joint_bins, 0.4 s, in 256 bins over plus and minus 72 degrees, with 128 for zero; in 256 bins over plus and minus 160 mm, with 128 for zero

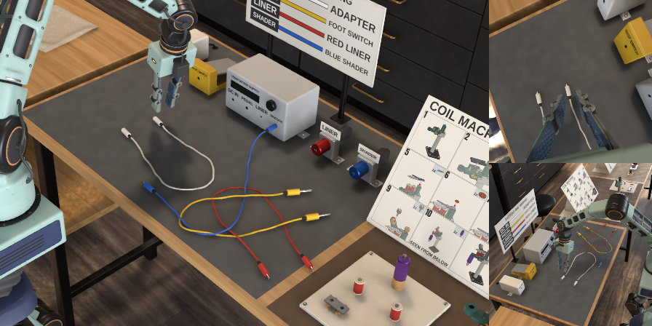R joints -29 39 -32 99 44 53 -106, 549 122 75, 4 25 -97, 99 -16 0, 26. Torso joints 370. Base. Camera -510 -1113 1175, 58 53 -62, 70 -72 5

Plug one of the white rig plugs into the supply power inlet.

127 128 129 130 129 126 128 48 128 128 128 128
